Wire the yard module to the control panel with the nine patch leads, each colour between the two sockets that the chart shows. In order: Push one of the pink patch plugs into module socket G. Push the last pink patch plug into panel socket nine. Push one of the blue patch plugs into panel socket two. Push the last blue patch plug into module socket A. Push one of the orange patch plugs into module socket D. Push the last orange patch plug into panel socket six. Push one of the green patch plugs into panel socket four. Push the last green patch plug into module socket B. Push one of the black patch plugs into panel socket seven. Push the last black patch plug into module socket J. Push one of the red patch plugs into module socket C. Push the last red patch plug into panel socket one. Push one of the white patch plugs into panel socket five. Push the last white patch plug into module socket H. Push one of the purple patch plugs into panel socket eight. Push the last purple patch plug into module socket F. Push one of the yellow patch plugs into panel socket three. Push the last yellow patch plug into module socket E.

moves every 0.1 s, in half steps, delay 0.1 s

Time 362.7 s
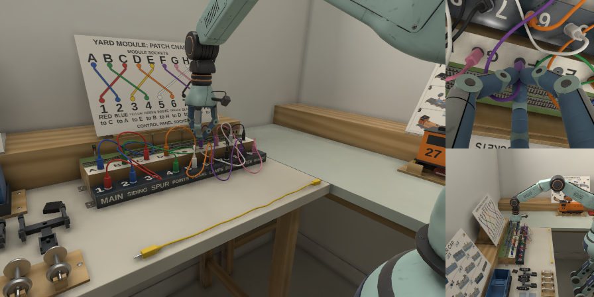C519 R484557440500600500407500463002t500491646i507504645m491505645e525457373

R502524498t500506497i492495496m510495495
R500518500
Rt500505497i493496496m508495496
Rt500505498i494497497m507496497
hold
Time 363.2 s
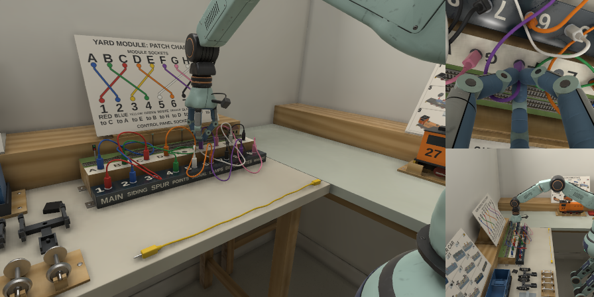C519 R484558440500600500407500463002t500491646i507504645m491505646e525457374

Rt500506497i493496496m509495496
hold
R502508500t500502499i497498498m505497498
R502498500t500496500i504502500m498502500
R500490500t500491501i509505501m494504501
R500480500t500491501i509505501m493505501
R503460496495504503500t500494501
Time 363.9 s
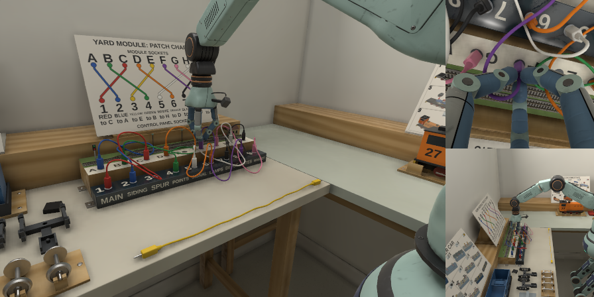C519 R485557440500600500407500463008t500487646i510505645m490506646e525457373

R504444488493510505500t500498500i503502501
R503442470489516506500m499500500
R500452447485520508500
R495474426484520510500
